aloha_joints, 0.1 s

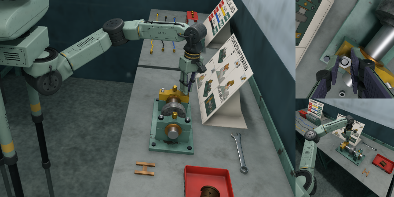R joints -50 109 84 74 -107 -101 -152, 799 105 992, 0 0 -100, -82 -57 0, 18. Torso joints 619. Base. Camera 683 -1016 1651, -3 84 -55, 99 8 6
[-0.869, 1.911, 1.465, 1.298, -1.872, -1.758, -2.657, 0.15, 0.619, 0.000, 0.000, 0.000]

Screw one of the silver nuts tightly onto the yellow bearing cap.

[-0.867, 1.883, 1.430, 1.300, -1.837, -1.783, -2.110, 0.00, 0.618, 0.000, 0.000, 0.000]
